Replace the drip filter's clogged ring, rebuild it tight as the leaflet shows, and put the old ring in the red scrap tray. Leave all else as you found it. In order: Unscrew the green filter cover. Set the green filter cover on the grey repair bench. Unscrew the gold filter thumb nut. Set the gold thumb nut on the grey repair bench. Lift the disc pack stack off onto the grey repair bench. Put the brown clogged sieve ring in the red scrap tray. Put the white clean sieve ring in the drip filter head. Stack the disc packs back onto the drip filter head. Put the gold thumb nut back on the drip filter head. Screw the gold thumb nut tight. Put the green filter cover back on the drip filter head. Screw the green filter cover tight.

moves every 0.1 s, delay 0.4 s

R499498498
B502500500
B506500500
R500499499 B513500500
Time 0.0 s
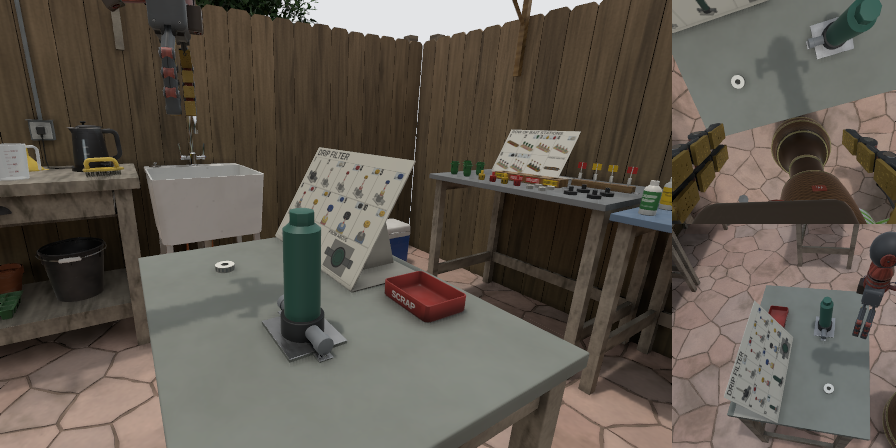C517 R434497401500600499530500405132e348389351

B520500500
B526500500
B531500500
B536500500
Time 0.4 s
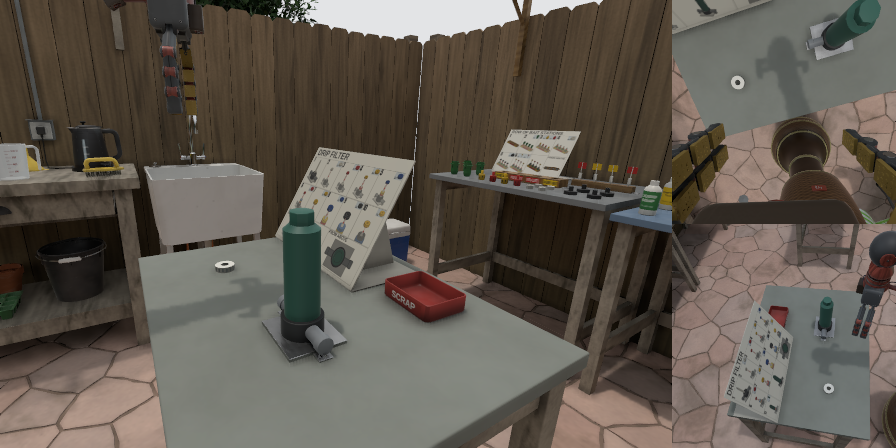C517 R435496401500600499530500405132e349389352

B539500500
B540500500
B540500500
B540500501
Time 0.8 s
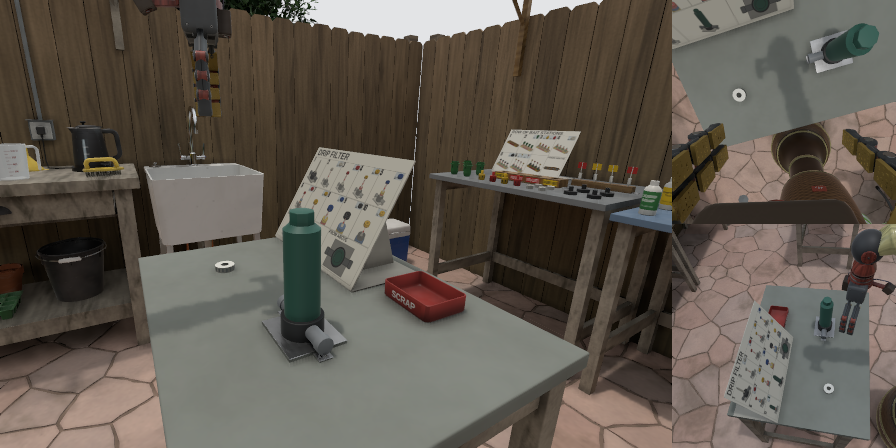C517 R446497404499600499530500405132e359390355

B538500501
B534500500
B529500500
B524500500
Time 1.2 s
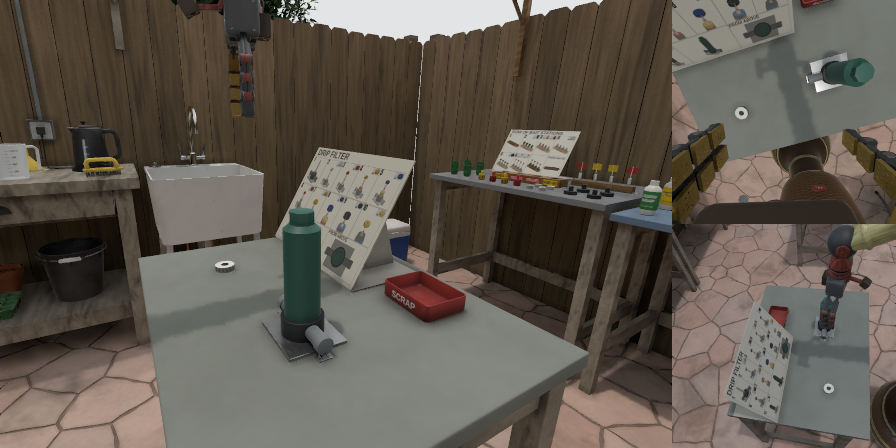C517 R462497409499600499530500405132e374389359

B518500500
B511500500
hold
hold
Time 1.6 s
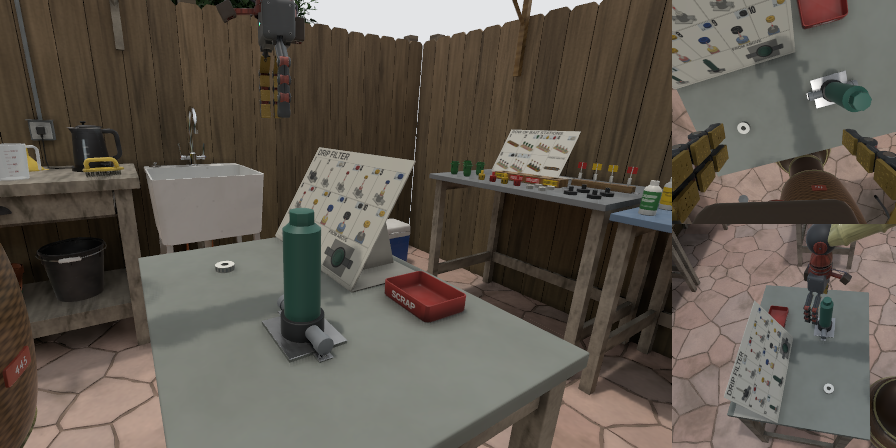C517 R474497413499600499530500405132e387389363

hold
hold
hold
R503495490500511500460
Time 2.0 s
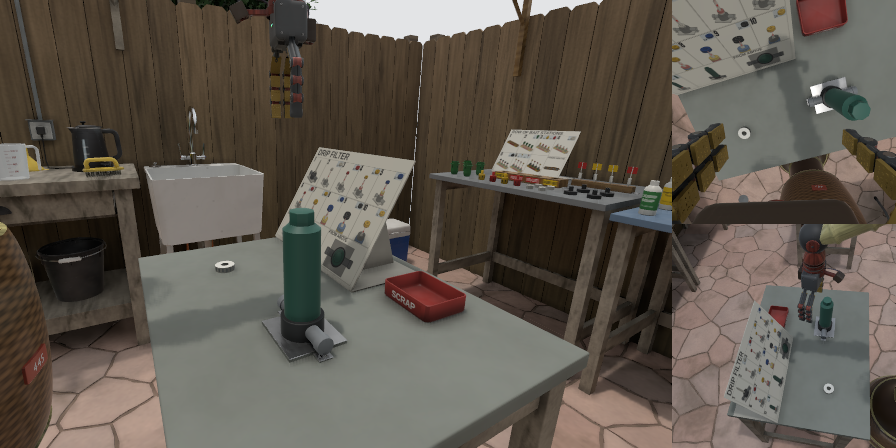C517 R478497414499600499530500405132e392389365

R504489478500524500460
R508485461501538499460
R511487448501548499500
R513497440500553500500
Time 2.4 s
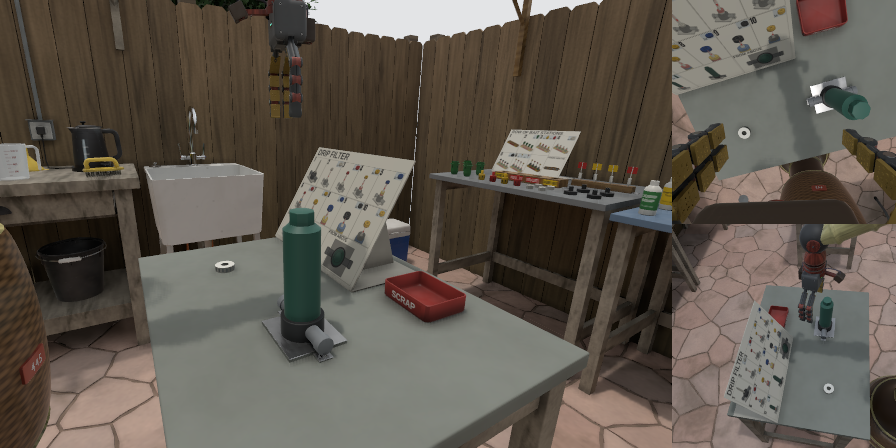C517 R478497414499600499529499404132e392389365

R514511440499554501460
R513529449499554501463
R510543459499554500500
R505555471499553500500
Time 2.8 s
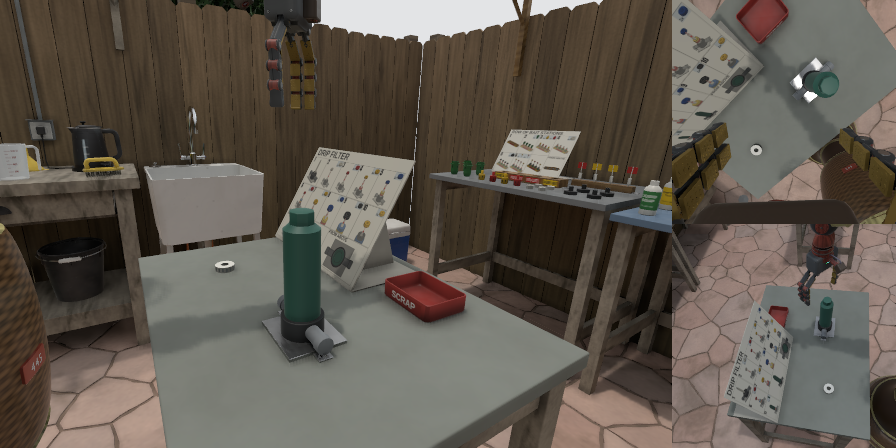C517 R482492398500600501472501404124e390387359

R502559481499553499500
R500560491500554499500
R499556496500554499500
R498549499500554500500
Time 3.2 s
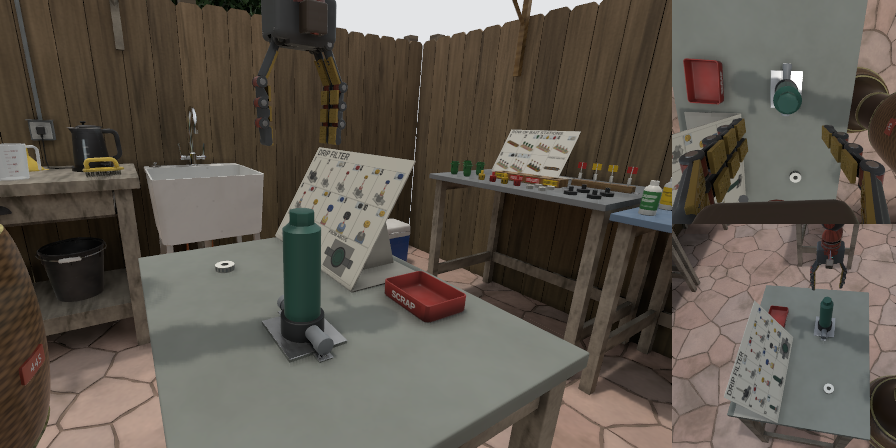C517 R487505379499600501413499450088e394389353

R498543500500554500500
R499535500500554499500
R499528500500551499500
R498519500500538500500
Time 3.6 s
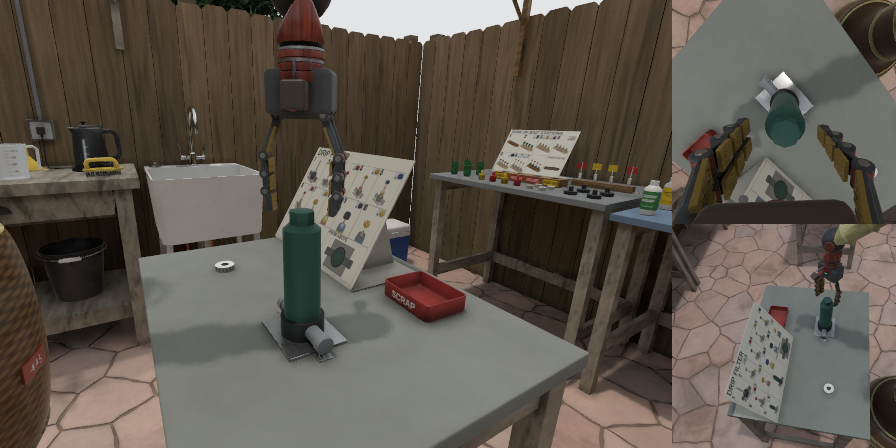C517 R488529375499600501403499524083e404395354

R499512500500522500500
R499506499500509499500
hold
hold
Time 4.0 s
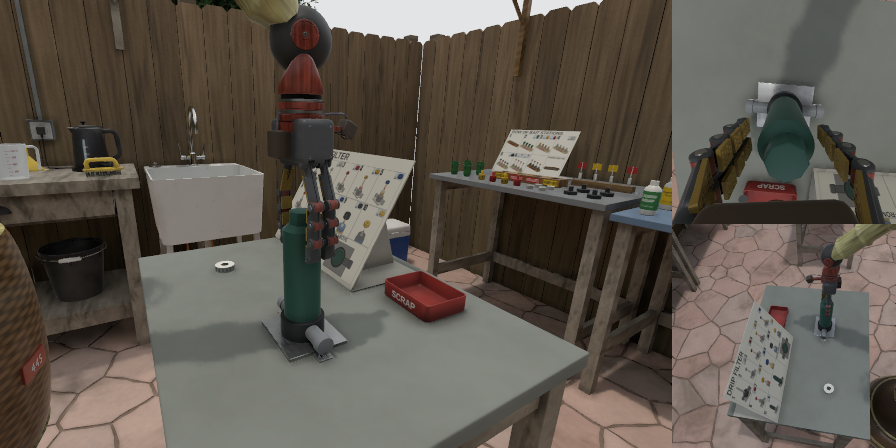C517 R487544375499600500445499583083e412401356

R499498499500500500500
hold
hold
R500499500500500500460
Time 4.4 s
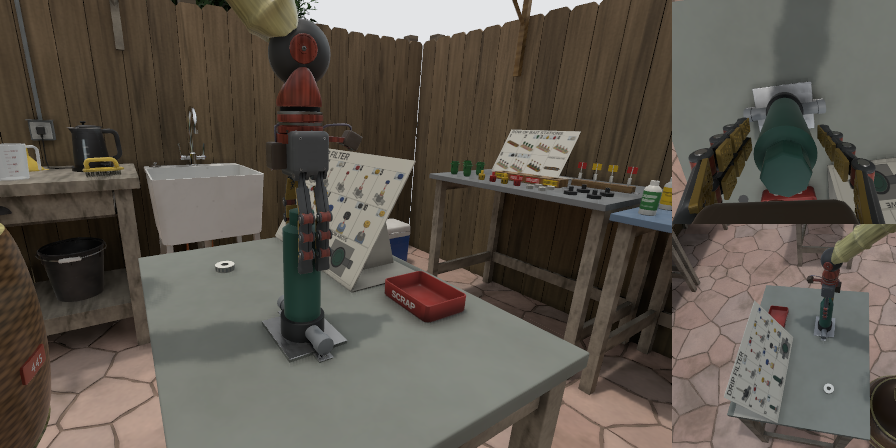C517 R487546375500600500456500590083e413403357

R500498501500500500460
R500498501500500500460
hold
R499499499500500500460
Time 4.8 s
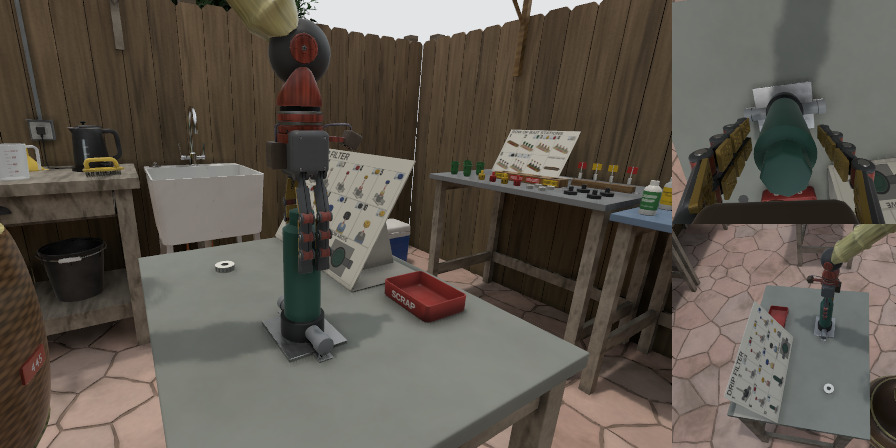C517 R487546375500600500456500590083e413403357

R499498499500498500460
R499498499500489500460
R500498499500477500460
R500498499501461500490
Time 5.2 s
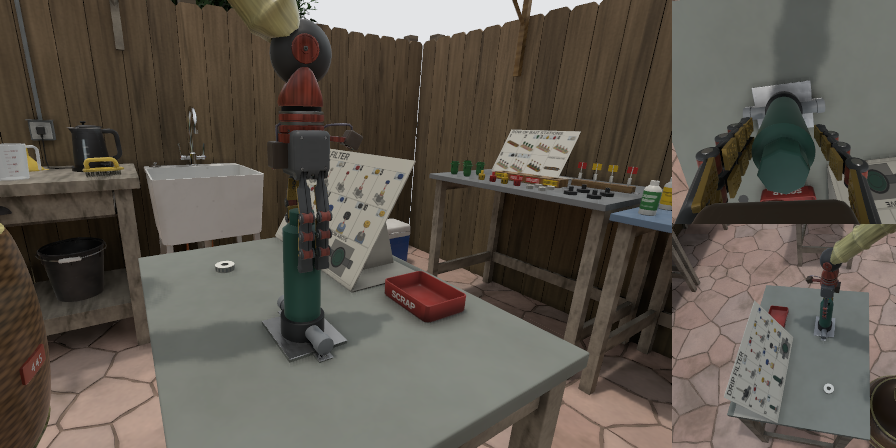C517 R488546376500600500456500590071e414403357

R500498499500449499490
R500498499500443499490
R500498499500442500500
R501498499500442499500
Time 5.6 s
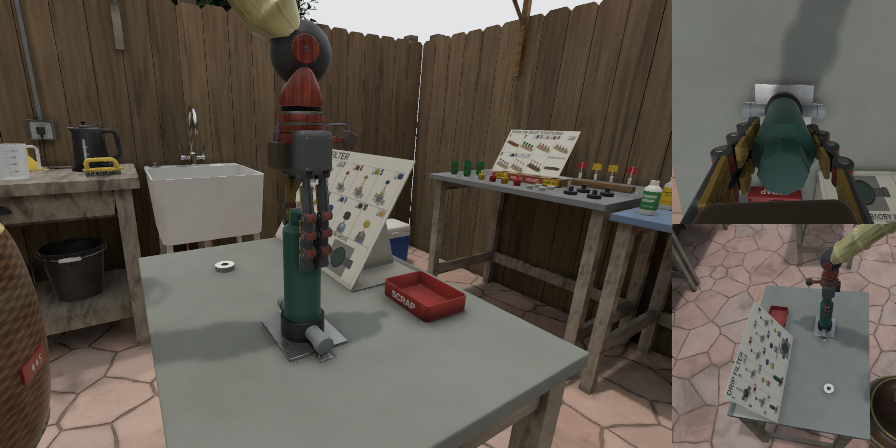C517 R487546376499600500438500579057e414403357

R501498499500443499500
R501498499500443499500
R501498499500443499500
R501498499500442499500
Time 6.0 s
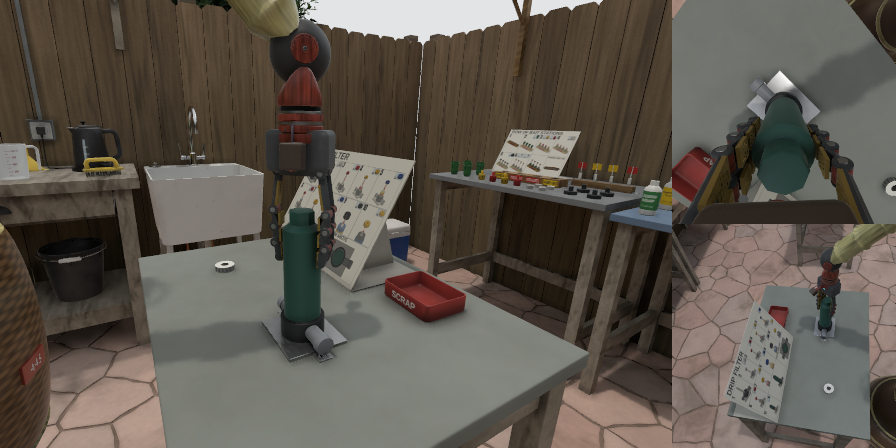C517 R487546376500600500401500511057e414403357

R501498499500442499500
R501498499500443499500
R501498499500443499500
R502498500500443499500
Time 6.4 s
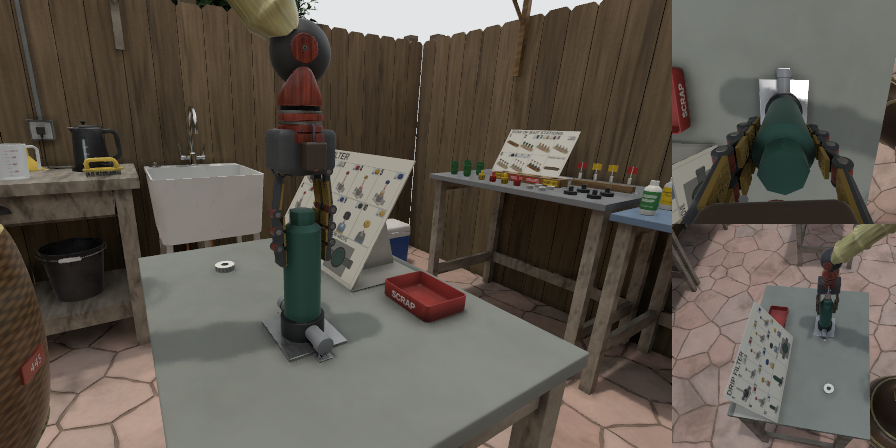C517 R487546376499600500423499436057e414403357

R501498500500443499500
R501498500500443499500
R501498500500442499500
R501498500500442499500
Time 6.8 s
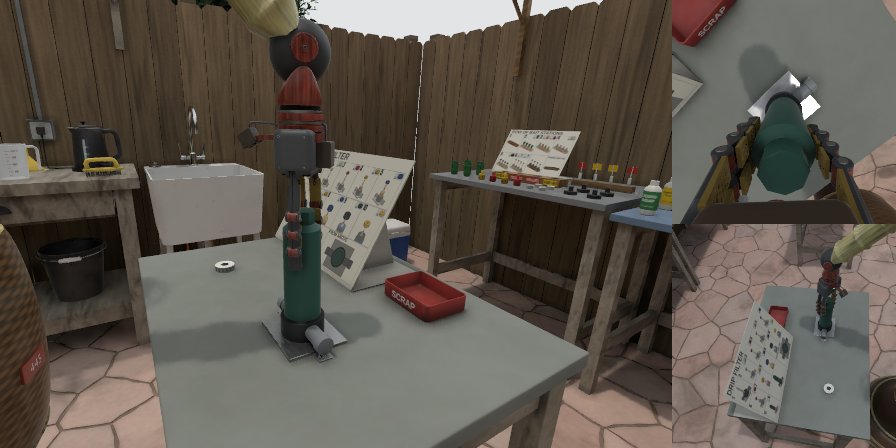C517 R487546375499600500493500400057e413403357

R501498500500443499500
R501498500500443499500
R501498500500443499500
R501498500500443499500
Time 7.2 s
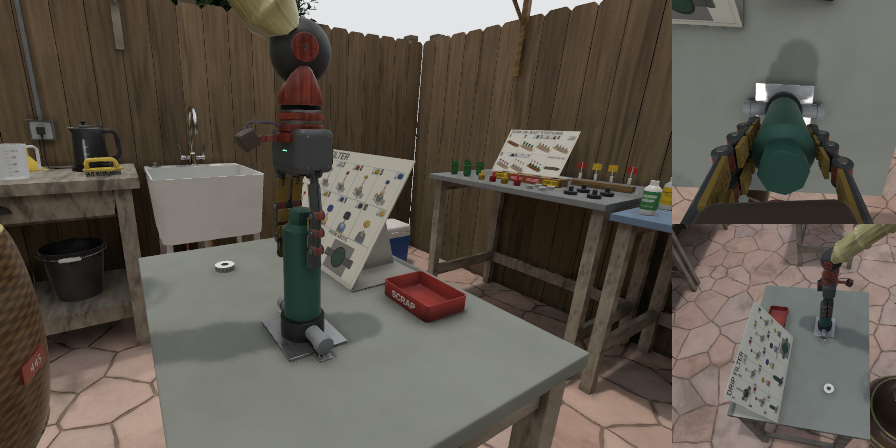C517 R487546375499600500568500426057e413403357

R500498500500443499500
R500498500500443499500
R500498500500443499500
R500498500500442499500
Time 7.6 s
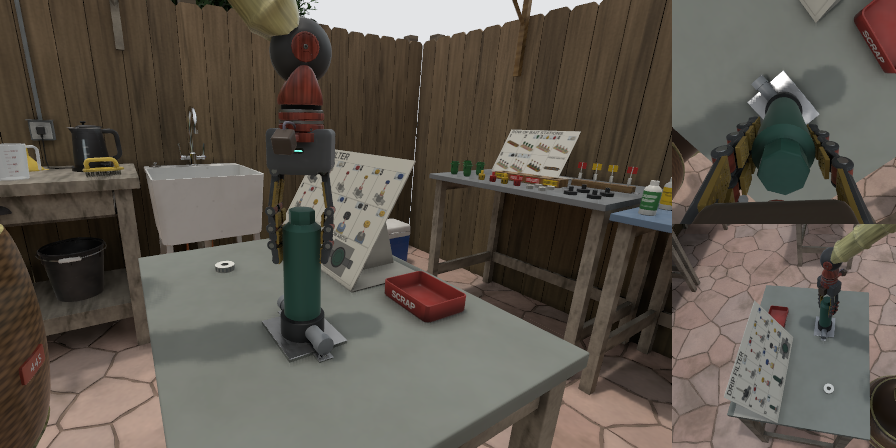C517 R487546375499600500600501497057e413403357

R500498500500442499500
R500498500500443499500
R500498500500447499500
R500498499501465499500
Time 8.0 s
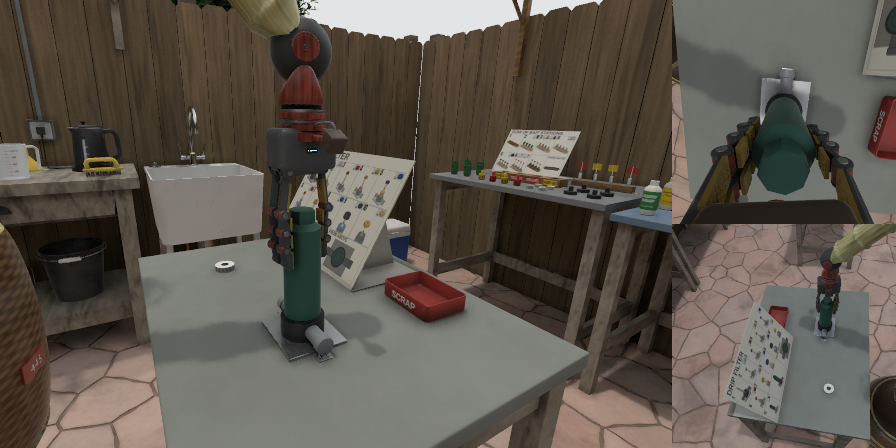C517 R488546375499600500571501570057e413403357

Re506500502
hold
R500498499501500500500
hold
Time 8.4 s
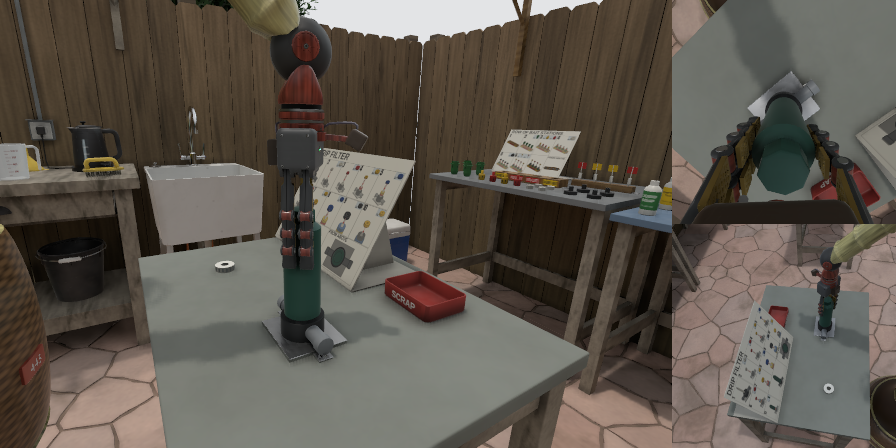C517 R488545376500600500503500600057e413403357

hold
R500498499501500499511
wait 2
R500498499501504500500
R500498499501524500500
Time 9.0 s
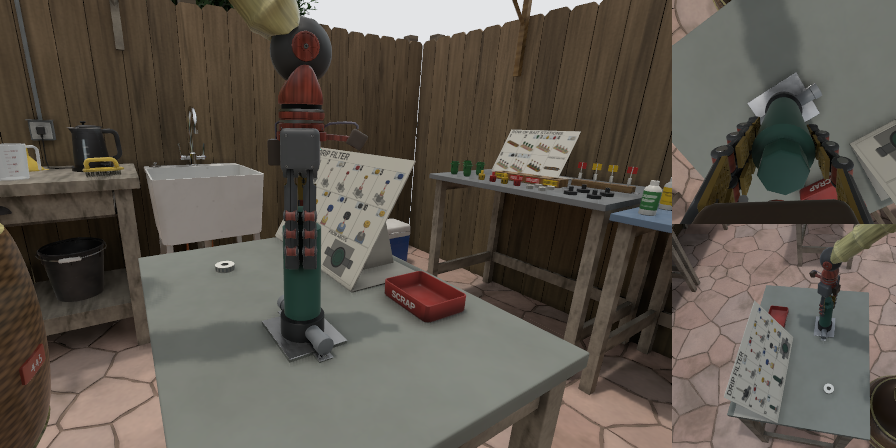C517 R488545376499600500497500600057e413403357

R499499499501545500500
R498499499500557500500
R498498499500559500500
R499498499500559500500
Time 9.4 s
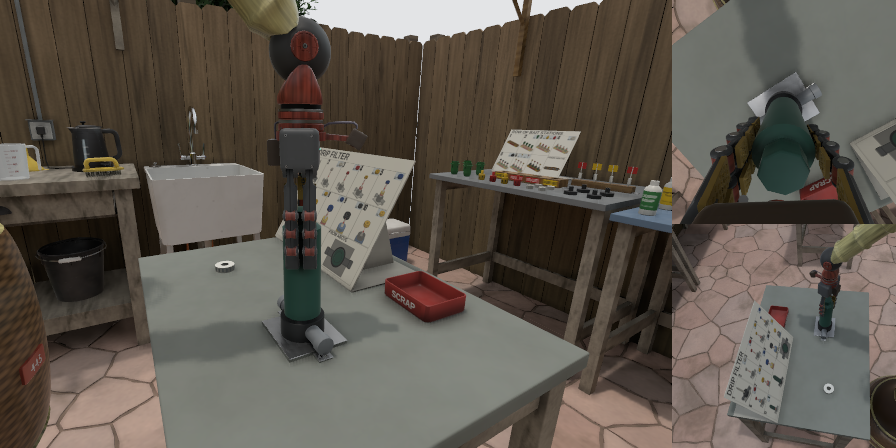C517 R488545376500600500498500600060e413403357

R499498499501559500500
R500499499501559500500
R500498499501559500500
R499498499500559501500
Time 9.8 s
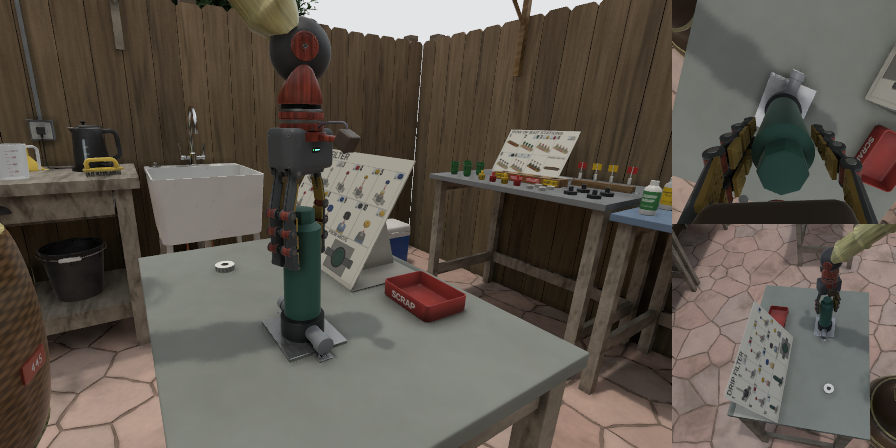C517 R488545376500600500564500577068e413403357

R499498499500559501500
R499499499500559500500
R499499499500559500500
R499498499501559500500
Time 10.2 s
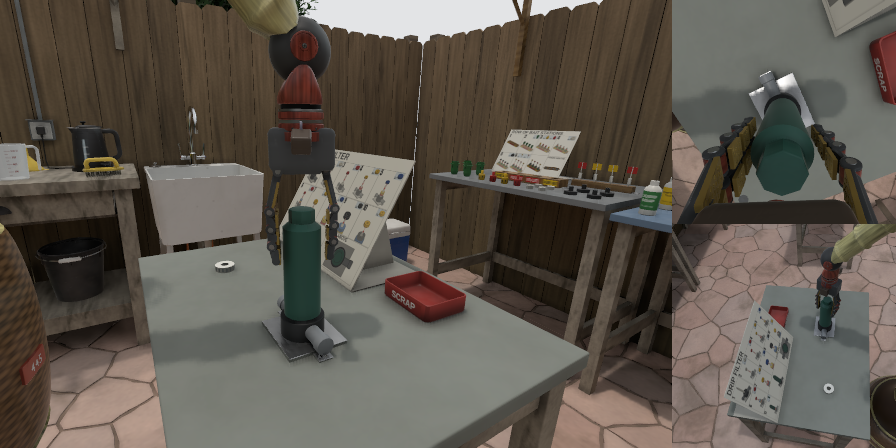C517 R488545376500600500600500504068e413403357

R499498499501559500500
R499498499500559500500
R499498499500559501500
R499498499501559500500
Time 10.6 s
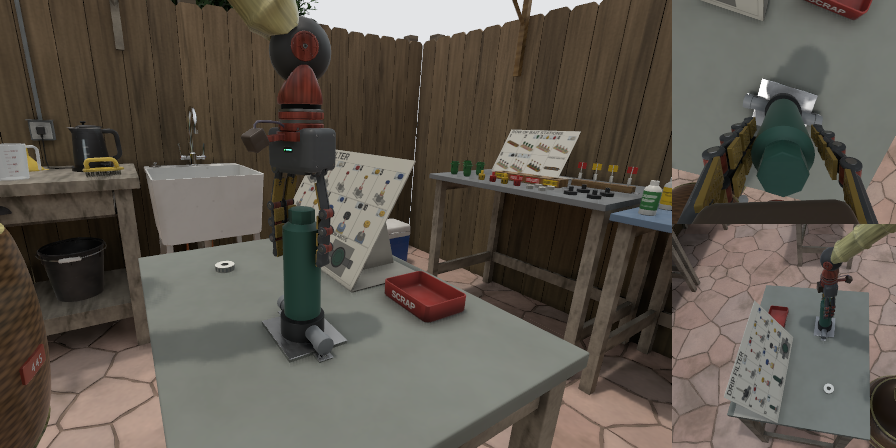C517 R488545376500600500570500429068e413403357

R499498499501559500500
R499498499500559500500
R499498499500559501500
R499499499501559500500
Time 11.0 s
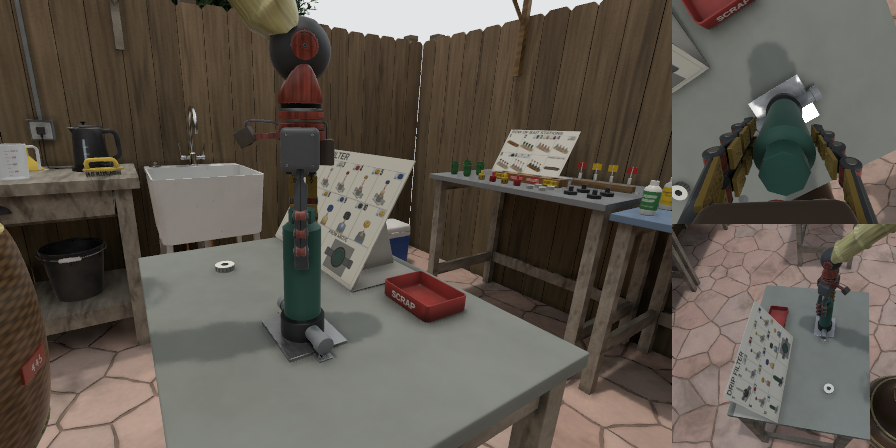C517 R488545376500600500494500400068e413403357

R499499499501559500500
R499498499500559500500
R499498499500559500500
R500498500500559500500
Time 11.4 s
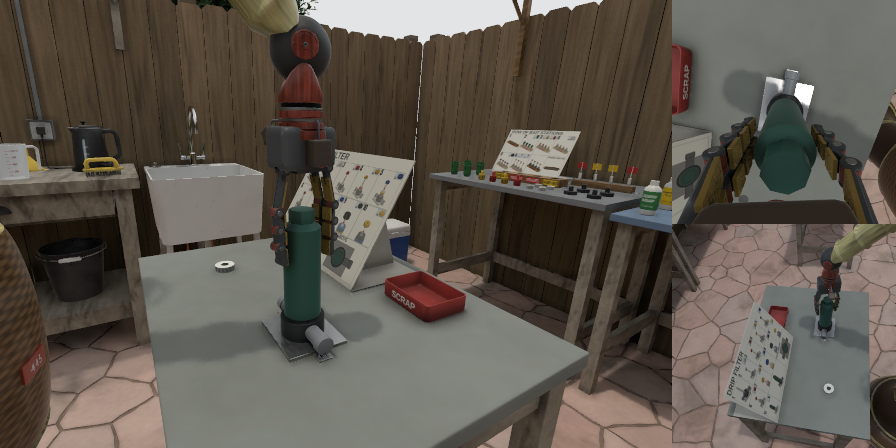C517 R488545376500600500422500437068e413403357

R499499499501559500500
R499498499501559500500
R499499499500555500500
R499498499500536500500
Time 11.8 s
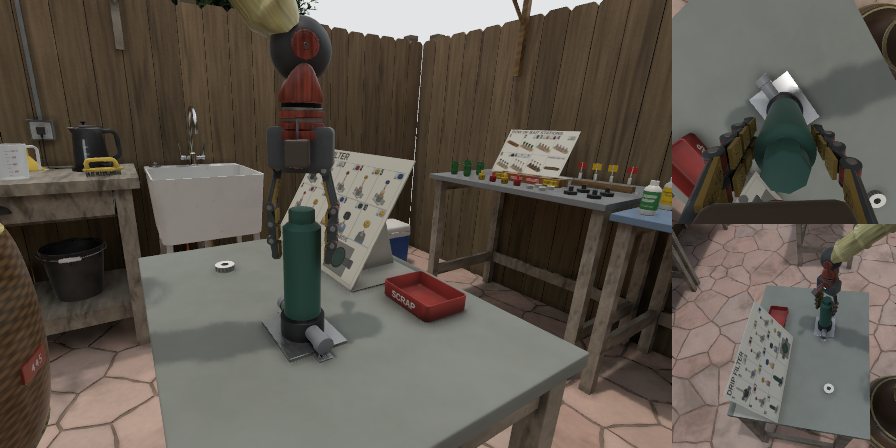C517 R488545376500600500401500516068e413403357

R499499500500515500500
hold
hold
hold
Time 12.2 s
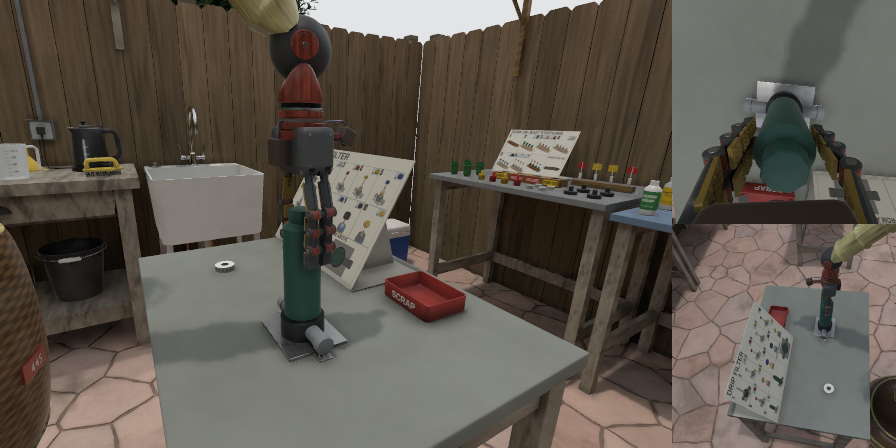C517 R488545376500600500444500583068e413403357

hold
R499498498
R499497498
R499497498
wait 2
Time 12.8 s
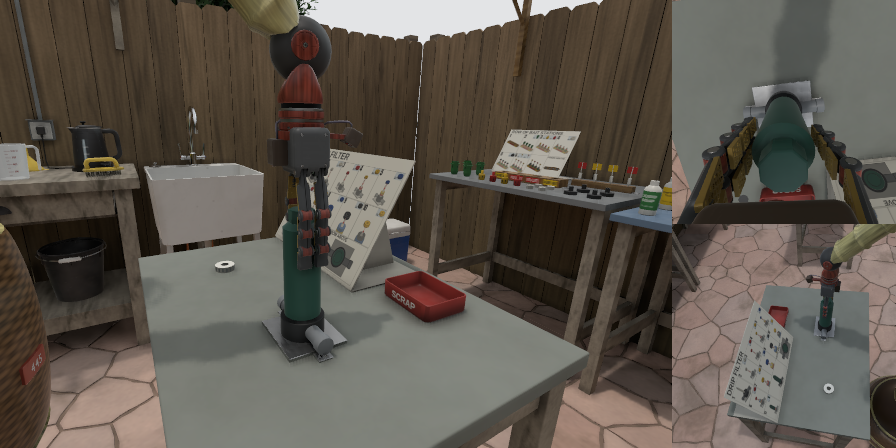C517 R488545376500600500455500589068e413403357

hold
R499498499500500500460
R499498499500500500460
R499498499500500500460
R499499499500496500500
R499499499500477500500
R499498499500455500460
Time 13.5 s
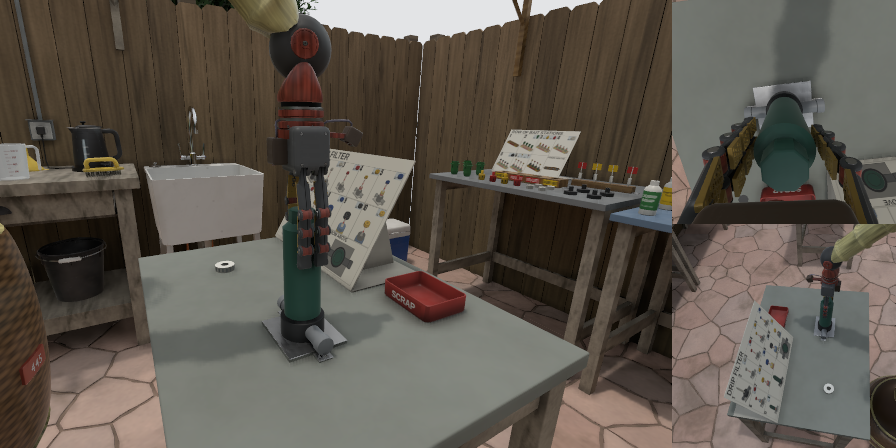C517 R488545375500600500455500589068e412403357

R500498498500443499460
R500498498500441499490
R500498498500441499490
R500498498500440499490
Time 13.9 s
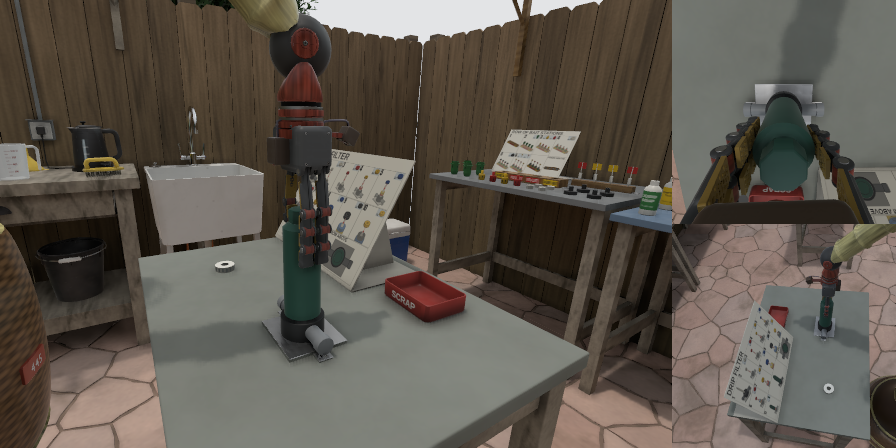C517 R487545376500600500438500578058e412403357

R500498498500440499500
R500498498500440499500
R501498498500441499500
R501498498500441499500
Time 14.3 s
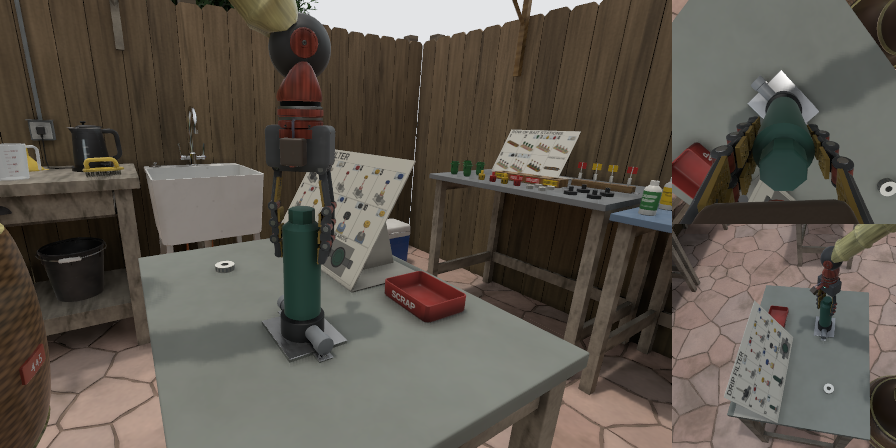C517 R487545376500600501400499507057e412403357

R501498498500441499500
R501498498500440499500
R501498499500440498500
R501498499500441498500
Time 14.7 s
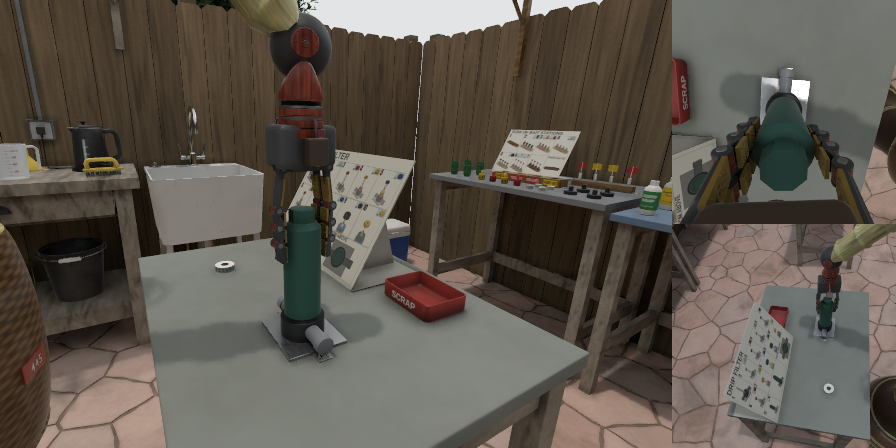C517 R487544376499600500428499431057e412403356

R501498499500441499500
R501498499500440499500
R501498499500440499500
R501498499500441499500
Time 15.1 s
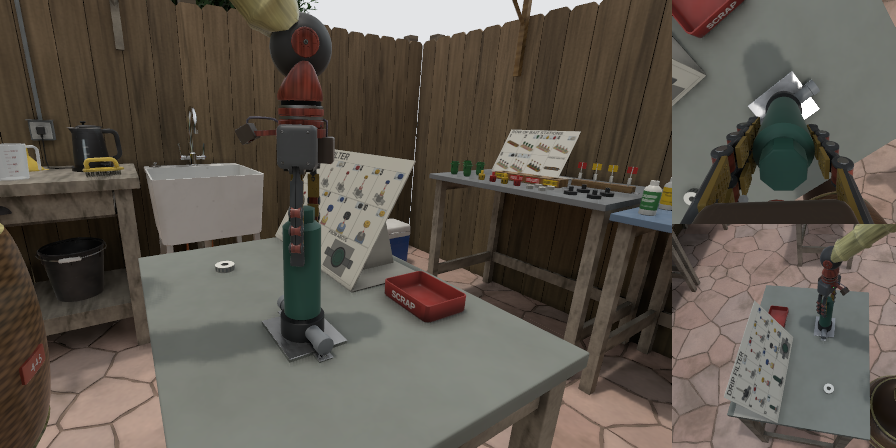C517 R487544375499600500503500400057e412403357

R501498499500441499500
R500498499500441499500
R500498499500441499500
R500498499500441499500
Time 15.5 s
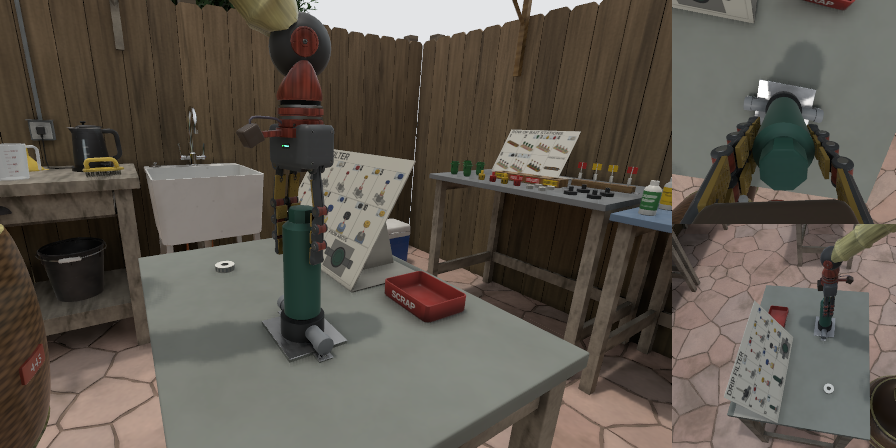C517 R487544375499600500576500435057e412403357

R500498499500440499500
R500498499500440499500
R500498499500441499500
R499498499500441499500
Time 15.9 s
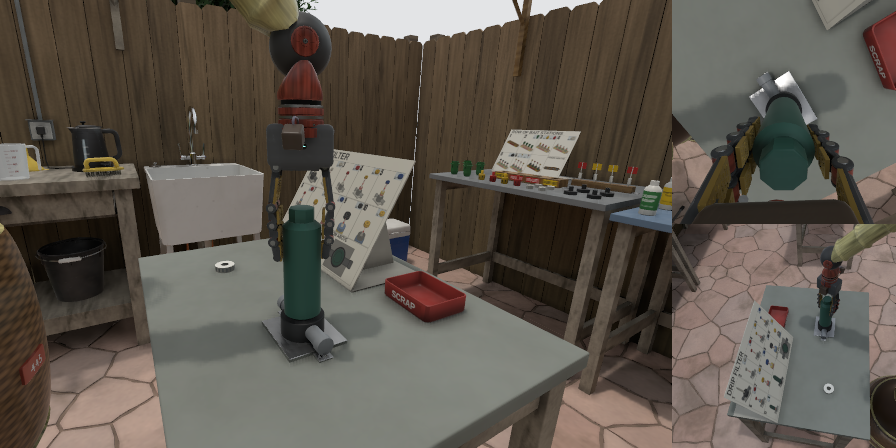C517 R487544375500600500599501513057e412403356

R499498499500441499500
R499498499500445499500
R499498499500464499500
Re509498501
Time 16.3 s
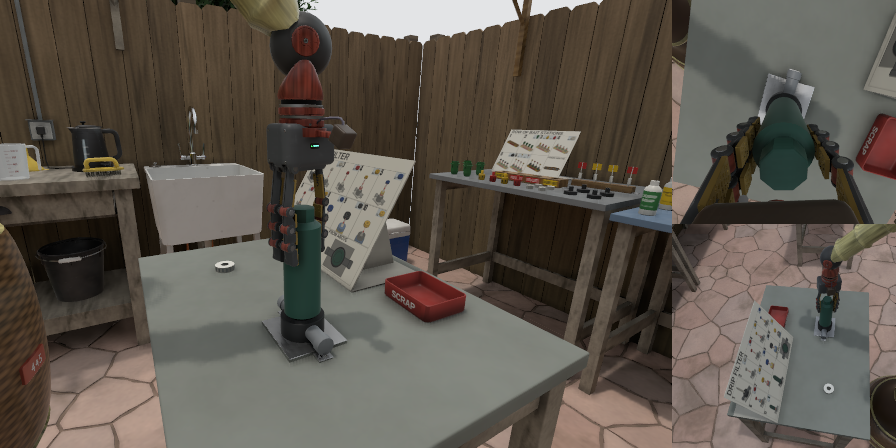C517 R488544375499600500557500582057e412403356

R499499498500497500500
hold
hold
hold
